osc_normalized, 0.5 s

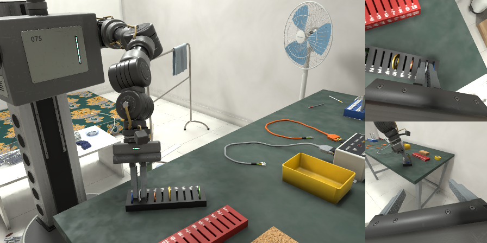R 416 -415 111, 85 44 -29, 52 -80 30, 110. L 662 -132 36, 29 -30 -91, -73 -69 -1, 7. Camera 1131 -506 469, -60 70 -39, 76 65 -3

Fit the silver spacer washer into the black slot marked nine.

[0.000, 0.000, 0.000, 0.000, 0.000, 0.000, -1.00, -0.036, 0.035, 0.109, 0.000, 0.000, 0.000, 0.84]
